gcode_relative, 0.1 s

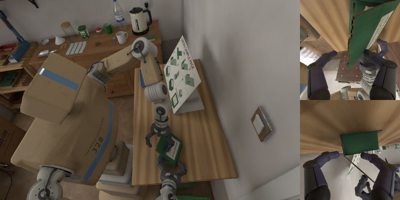R 418 -38 46, 3 84 -54, -97 16 20, 50, tips 0 -33 132, 0 33 132. L 350 -7 126, -15 -41 -90, 99 -14 -10, 68, tips 0 43 142, 0 -41 143. Base. Camera 481 -304 922, -21 58 -79, 98 14 -16

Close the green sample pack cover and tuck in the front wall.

T1 G91 G1 X0.0 Y0.0 Z0.0 A0.0 B0.0 C0.0 S50.6
T1 M100 (index) 0.0 -0.1 -1.4
T2 G91 G1 X-2.3 Y0.7 Z-1.4 A0.3 B3.4 C0.1 S65.2
T2 M100 (thumb) 0.0 -1.0 0.0
